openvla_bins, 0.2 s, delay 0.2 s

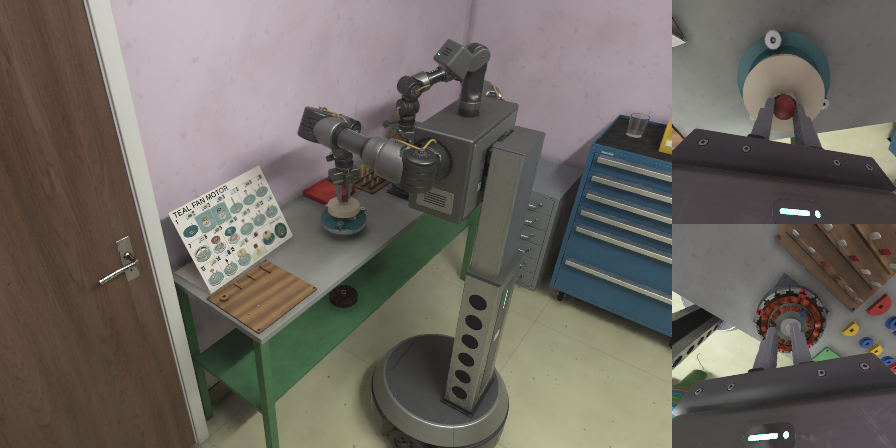R 289 -299 2157, 0 84 54, -18 -54 82, 19. L 30 -105 1951, 0 83 55, 90 -24 36, 27. Base. Camera 1121, 0 -84 -55

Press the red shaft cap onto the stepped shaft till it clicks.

128 128 128 128 128 128 43 128 129 128 128 128 128 102 128 128 128
